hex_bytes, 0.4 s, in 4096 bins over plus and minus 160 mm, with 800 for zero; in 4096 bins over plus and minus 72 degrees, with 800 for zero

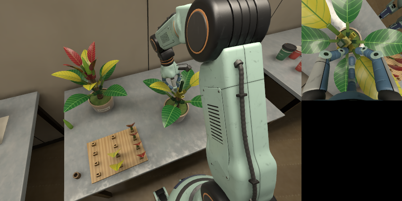R 124 539 495, 32 94 -14, -77 17 -62, 20, tips 0 -18 146, 15 9 146, -16 9 147. Base. Head -20 53. Camera 811, 0 80 60, 100 0 0

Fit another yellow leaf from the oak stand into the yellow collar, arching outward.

92D9EF3EA7F181386DDBD800800800800800800800800800800800800800800
